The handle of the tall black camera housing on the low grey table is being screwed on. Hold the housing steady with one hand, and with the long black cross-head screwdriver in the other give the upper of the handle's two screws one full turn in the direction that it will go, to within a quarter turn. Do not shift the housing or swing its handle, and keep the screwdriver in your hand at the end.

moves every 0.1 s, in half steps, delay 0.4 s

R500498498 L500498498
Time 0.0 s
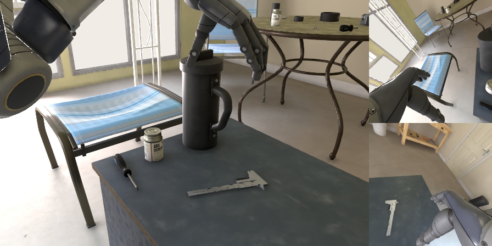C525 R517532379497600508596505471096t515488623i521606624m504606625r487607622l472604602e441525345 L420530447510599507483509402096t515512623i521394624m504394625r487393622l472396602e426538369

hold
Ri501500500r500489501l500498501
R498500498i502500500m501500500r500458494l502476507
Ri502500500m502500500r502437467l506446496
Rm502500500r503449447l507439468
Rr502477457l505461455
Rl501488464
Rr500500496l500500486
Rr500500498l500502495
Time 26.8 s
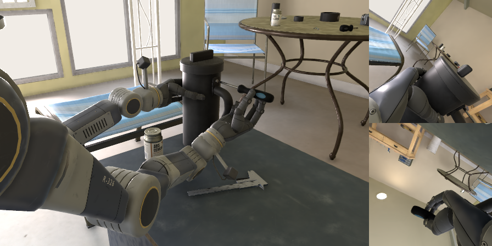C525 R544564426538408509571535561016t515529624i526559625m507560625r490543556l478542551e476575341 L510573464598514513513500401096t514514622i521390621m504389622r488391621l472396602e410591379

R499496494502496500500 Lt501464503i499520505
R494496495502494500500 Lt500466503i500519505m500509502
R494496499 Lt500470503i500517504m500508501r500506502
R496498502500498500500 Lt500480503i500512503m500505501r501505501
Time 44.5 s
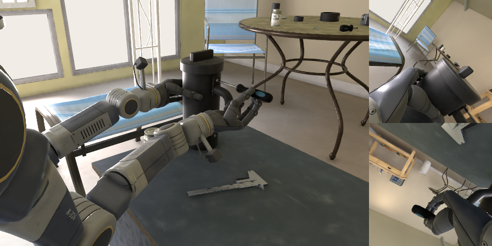C525 R543563426563427526557567548016t515530624i524561625m507561625r490543556l478542551e459583334 L508573464598513514514500401096t515514622i521391623m504393625r488394622l473402606e409592378

R490490501472498535500 Lm500507501
R490492501470498537500e447424556 Lt500492502m500506500
R492492501467498541500e469420557 Lt500491503e497500508
R492490503467498545500 Lt501487504i500507503m500506501r500503501
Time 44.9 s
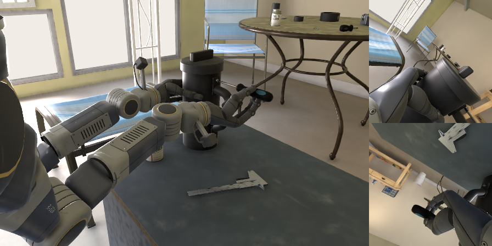C525 R542563426575445535544583536016t515530624i524561625m507561625r490543556l478542551e449580338 L508572464598513514514500401096t514514622i521391623m504392625r488393622l473402606e409592378

R492490503465498546500 Lt501482504i500510503m500508501r500504501
R494488503463498546500 Lt501480504
R495488506462498548500 Lt500482504m501510501
R495488506464500548500 Lt500484504m501509501r500504501
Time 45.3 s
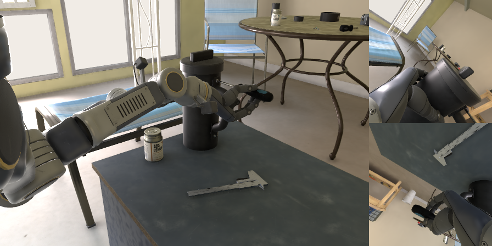C525 R542562426586473544522596518016t516530624i524561626m507561625r490543556l478542551e437565350 L508572464598513514514500401096t514514622i521391623m504393625r488394622l473402606e409592379

R495488506465500546500 Lt499489503i500507503m500508501r500503501
R497490506465498544500 Lt499489503m500509502r500505501
R497490506467498543500 Lt499483504i500510504m500511502r501506502
R498490504474498537500 Lt499486504i500510504
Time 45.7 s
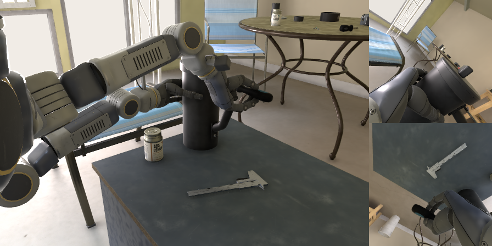C525 R542562426587520545483598488016t516530624i524562626m507561625r490543556l478542551e441544362 L508572464598514514514500401096t515512623i521392623m504392625r488393622l473402606e409592379

R496492504479498528500 Lt499489503i500508503m501508501r500504501
R496494498488498517500 L503500494t499491503i500507503r500503501
R499498494 L502500496t499492502i500506502m500507501r500502500
R499500494507500495500 L500498498t500493502m500506501
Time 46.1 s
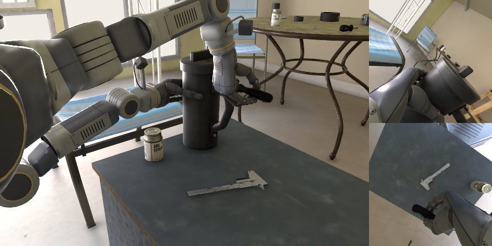C525 R542561427575556535455582465016t516531624i524562626m507561625r490543556l478542551e461526367 L508572464598514514514500401096t515512623i521391623m504392625r488394622l473402606e409592379

R499504490516500482500 Li500505502
R497506490523500470500 Lt501491503m500504500
R497506492530500463500 Lt501492503
R497508494533500457500
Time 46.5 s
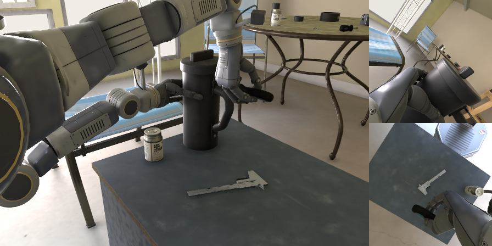C525 R542561426569566531448575459016t516531624i524562626m507561625r490543556l478542551e474519365 L508573464598513514514500401096t514515622i521391623m504393625r488394622l473402606e409592379

R499508494535500456500
R499508494537502456500e434594462 Lt502491504
R498506496537502454500
R500506498535500454500
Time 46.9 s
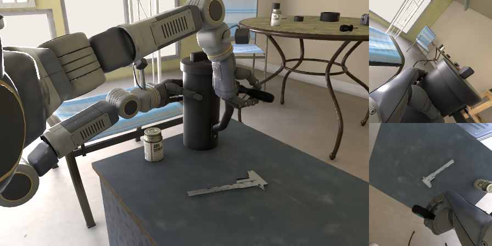C525 R542562425580544541464589473016t515530624i523561626m507561625r490543556l478542551e454530367 L508573464598513513513500401096t514516621i521392623m504393625r488394622l473402606e409592379

R502508498535500456500 Lt501489504m500505501
R502508498535500458500 Lt501485504i500506502m500506501r500502501
R500506500533500461500 Lt501484504r500503501
R500506502530500463500 Lt501485504
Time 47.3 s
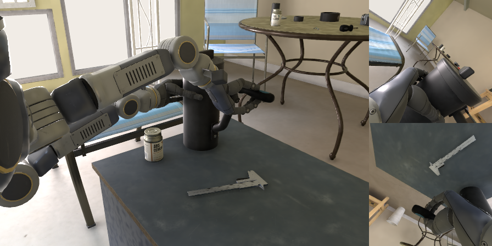C525 R543562425588503547497600500016t515530624i523561625m507561625r490543556l478542551e438550359 L508573464598514513513500401096t514515622i521392623m504394625r488394622l473402606e409592379

R502506502528500465500e559574444 Lt501487504i500505501r500502501
R504508502526498469500 Lt502490504i500505502m500505501r500501500
R504506500525500471500 Lt502492503i500504501r500501500
R502504500525500473500t505538482i497479491m498480489 Lt501493503
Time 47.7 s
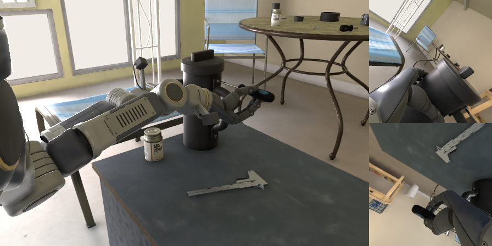C525 R543562425583463542529593524016t515530624i523561625m507561625r490543556l478542551e437568347 L508573464598514513513500401096t514514622i521392623m504393625r488394622l473402606e409592379

R500502500521498476500
R500498498512498487500 Lt501488503m500504500
Rt506539481i496483493m494477487 Lt501483505i499505502m500505500
R498496498502500500500 Lt502482505r500501500
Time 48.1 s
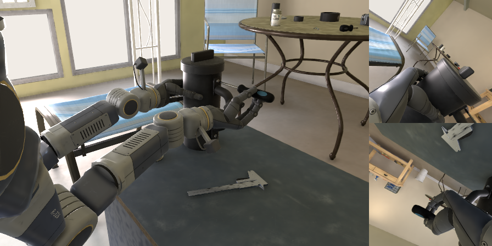C525 R543563425568434531552574542016t515530624i524561625m507561625r490543556l478542551e451582336 L508573464598514513513500401096t515514622i521392623m504394626r488394622l473402606e409592379

hold
Rm498479489
R500498500502498500500 Lt502487504i500505502
R502498500504494500500t507539481m500481490 L498498502t501489503m500505500
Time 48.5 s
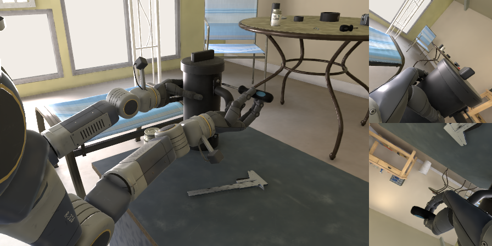C525 R543563425562426527558566548016t515530624i526560625m508561625r490543556l478542551e458584334 L508573464598514513513500401096t514514622i521394624m504395625r488395622l473402606e409592379

R504498500504492502500m502484492 Lt501491503i500504502m500505501
R504498498504492502500i495482493m500482491 L496498500t501492503m500504501
R504498498504494500500i495483493m496478488 L496498500t501492503
R502498500502496500500i495482492m498480489
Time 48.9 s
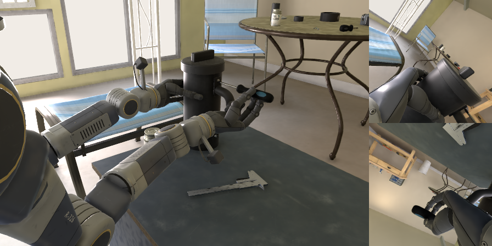C525 R543563425562426526557566549016t515530624i526560625m503560625r490543556l478542551e458584334 L508573464598514513513500401096t515514622i521393624m504394625r488394622l473402606e409592379

R498498500i495481492m500482490 Lt501489503m500505500
Lt501484505i500505502m500506501r500502501
Rt504540481m494478488 Lt501481505i500507503m500507501r500503501
hold
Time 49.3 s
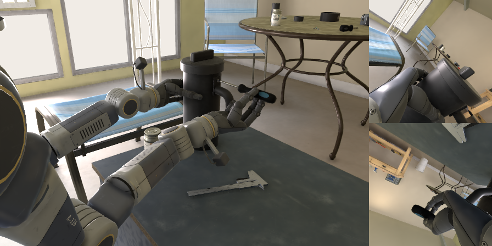C525 R544563425562426528554565554016t516530624i526561625m505560625r490543556l478542551e460585332 L508573464598514513513500401096t515514622i521393624m504394625r488395622l473402606e408592379

Ri497480492m496480489 Lt501485504i500506502m500506501r500502501
R500496498m498482490 Lt501487504i500504502
Rm499483491 Lt501489503
R500498498i495482493 Lt501490503m500505501r500501500
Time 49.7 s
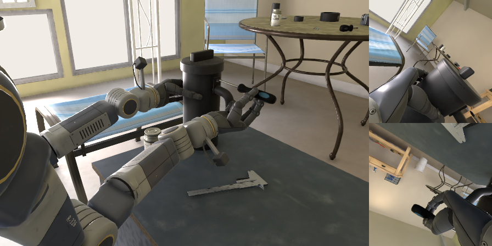C525 R544563426562426528553565554016t517530624i524561625m508559625r490543556l478542551e460585332 L507573464598514513513500401096t515513623i521393624m504394625r488395622l473402606e408592379

R500498498 Lt501491503m500505500
Rm502485492 Lt501492503i500504501m500504500
Lt501493502
R500498502494506497500 Li500503501r500499500
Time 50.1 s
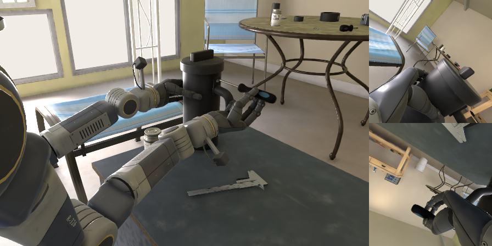C525 R544563426562426528553565554016t517529624i527560625m504559625r490543556l478542551e460585332 L507573464598514513513500401096t515514622i521393624m504394626r488395622l473402606e408592379

R499498506489510495500t504539481i494481492m499481490 Lt501491503
R499498506490508497500 Lt501487504i500503501m500504500
Rm497479489 Lt501484504i500504501
Rm495478488 Lt501486504i500503501
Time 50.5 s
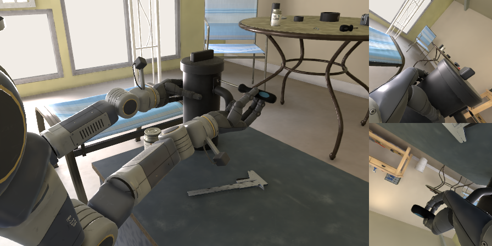C525 R544563425562426528553565554016t517530624i527561625m506560625r490543556l478542551e460585332 L507573464598514513513500401096t515515622i521394624m504395625r488395622l473402606e408592379

Ri495480492m497480489 Lt501488504m500504501
Rt505539481i496480491m500483491
R498498496502498500500 Lt501489503
R499500494506496501500i496478491m504487494 Lt501490503m500504500
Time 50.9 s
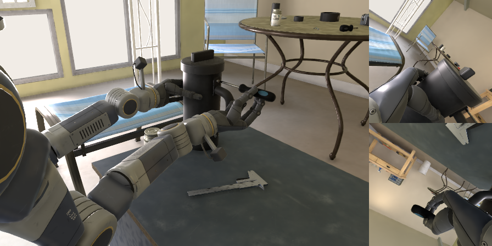C525 R544563427562427529557567547016t516530624i525561625m506560625r490543556l478542551e459583335 L507573464598514513513500401096t515514622i521394624m504395625r488394622l473402606e408592379

R499500494504496502500
Rm503485493 Lt501485504r500501500
Ri498476489m501483491 Lt501486504
Lm500504501
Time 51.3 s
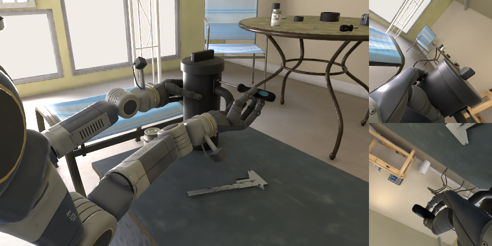C525 R544563426561427529557567548015t516530624i525561625m502559624r490543556l478542551e459583334 L507573464598514513513500401096t515514622i521394624m504395626r488394622l473402606e408592379

Rt502538482i500475489 Lt501487504
Ri502474488m501486493
Rt498539481 Lt501488503
Ri497478491 Lt501490503m500504500
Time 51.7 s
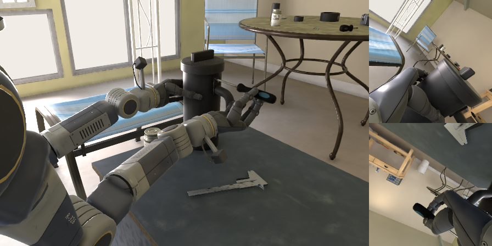C525 R544563426562427529556567550015t518531624i518562625m505559625r490543556l478542551e459584333 L507573464598514513513500401096t515514622i521394624m504395625r488395622l473402606e408592379

Ri494485494m499481490
Rt508539481i494487495m498478488 Lt501486504m500505500
Rt510538482i495485494m496477488 Lt501484504i500504501
Rt511538482m495476487 Lt501485504m500505501
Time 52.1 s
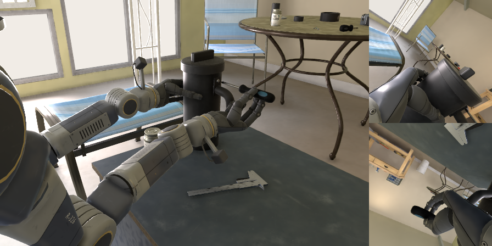C525 R544563426562427529556567550015t513530624i528558624m507561625r490543556l478542551e459584333 L507573464598514513513500401096t515514622i521394624m504395626r488395622l473402606e408592379

Ri496482492m499478489 Lt501486504
Lt501487504
Rt506539481i497479491m502483492
Ri497478490m505489494 Lt501488503i500503501m500504500
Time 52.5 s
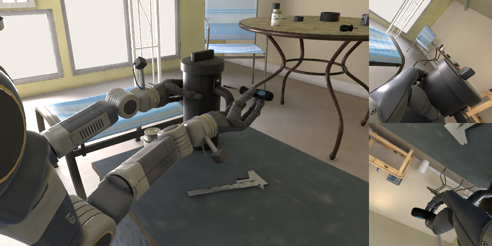C525 R544563426562427529556567550016t512530624i524560625m506562625r490543556l478542551e459584333 L507573464598514513513500401096t515514623i521393624m504395625r488395622l473402606e408592379

Lt501489503m500503500
Rt503539481m500484491
R500498498498506498500i500476489 Lt501488503
R502498498496512498500
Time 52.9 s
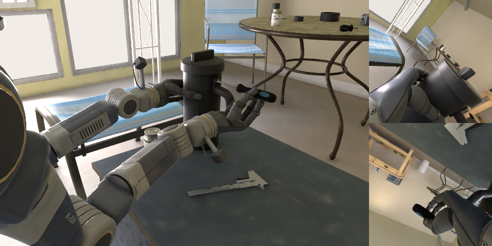C525 R544563426562427529556567550016t517530624i523561626m504559625r490543556l478542551e459584333 L507573464598514513513500401096t515514622i521394624m504395626r488395622l473402606e408592379

R502496500494516497500 Lm500504501
R502496500494516499500t501539481i501475489m500485492
R498496502496512500500 Lt500489503
R496498502 Lt500490503m500503500
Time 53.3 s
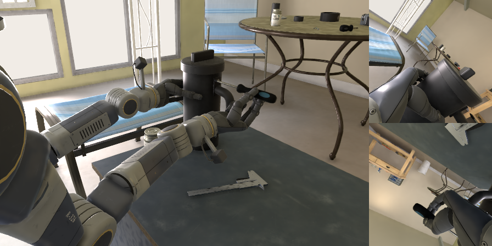C525 R544564426562427528558567547015t517530624i519562625m505559624r490543556l478542551e459584334 L507573464598514513513500401096t515514622i521394624m504395625r488395622l473402606e408592379

R498498502i498478491 Lt501491503m500502500r500499500
Lt501490503i500502501
Ri497480492m501482492 Lt501485504i500503501m500503500
R498498498 Lm500504500r500501500
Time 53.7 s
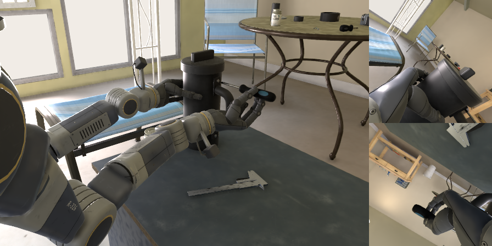C525 R544563426564427524562568539016t515530624i523561625m504560624r490543556l478542551e458580338 L507573464598514513513500401096t515514622i521394624m504395626r488395622l473402606e408592379

Lt501484504i499505502m500506501
R498498498500498500500t506538482m501480490 Lt500483504i499507502m500507501
R500496498502498500500
R500496498504496502500 Li500506502
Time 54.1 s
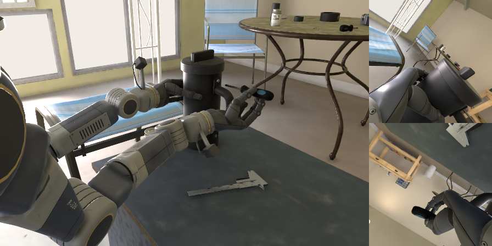C525 R544563427564427524563568539016t513531624i525561625m504562625r490543556l478542551e459580339 L508573464598514513513500401096t515513623i521393624m504394625r488394622l473402606e408592379

R500496496506494503500t507538482i496482493m495477488 Lt501484504i500505502
R500498496506494503500t509538482i496483493m494476487 Lt501485504i500503502m500505501
R500500496506496503500 Lt501486503
R500502496506496503500t510538482m497477488 Lt500486504
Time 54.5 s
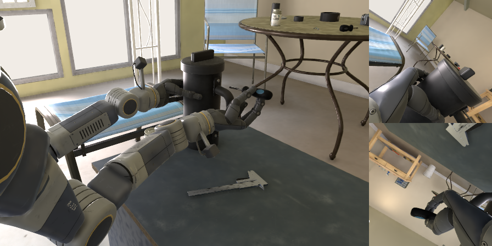C525 R544563427564427525562568540015t511531624i525559625m510562625r490543556l478542551e458580338 L507572464598514513513500401096t515513623i521394624m504395625r488395622l473402606e408592379

R500504496504496500500 Lt500484504i500505502
R500502498502496500500t509539481i495482492m498479489 Lt500482504i500506502m500507500r500501500
R500500498502498500500 Li500505502
Lt500483504m500507501
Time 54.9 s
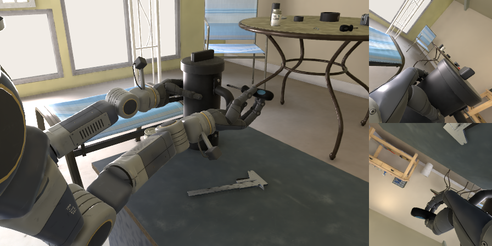C525 R544563426565428524559567545015t512530624i525560625m507562625r490543556l478542551e458582337 L507573464598514513513500401096t515513623i521393624m504394626r488395622l473402606e408592379

Rm494477488 Lt501484504
hold
Ri496480491m496479488 Lt500485504r500502500
Ri497479491m499483491 Lt500489503i500504501m500505500
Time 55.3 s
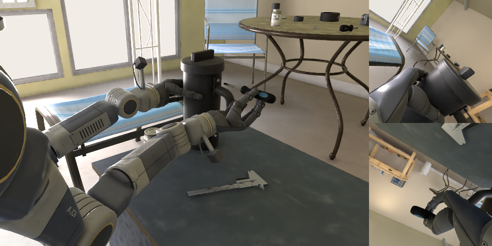C525 R545564426564427524557567548016t516530624i525560626m511561625r490543556l478542551e459582336 L507573464598514513513500401096t515512623i521393624m504394625r488394622l473402606e408592379

R500498500502496500500 Lt500490503
R502496502504492500500 Lt500492502m500504500
R502496502504490500500t503539481i495480492m501485493 Lt500493502i500503501m500503500
R500496502504488500500 Lm500502500
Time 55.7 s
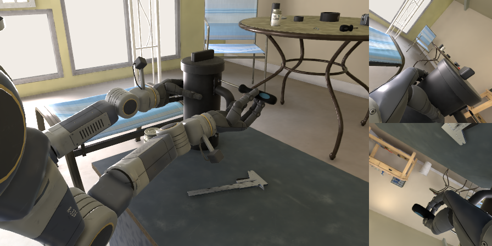C525 R545564426564427524557567548016t518530624i523561626m505559625r490543556l478542551e459582336 L507573464598514513513500401096t515513623i521393624m504394625r488395622l473402606e408592379

R498496504 Lt500490503m500503501
Rt504539481i496479491m501484491
R498498502 Lt500489504
Ri495480491m500482490
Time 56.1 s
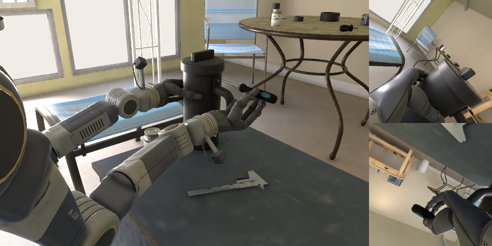C525 R545564427563427526554566553016t517530624i525561626m504559625r490543556l478542551e460583335 L507573464598514513513500401096t515514622i521394624m504395625r488396622l473402606e408592379

Ri493482492m498480489
Rm496478488 Lt501490504m500503500
Ri495480492m497479489 Lt501492503i500502501m500502500
R500498496i497478491m501483492 Lt500497501i500501500m500501500l500499500
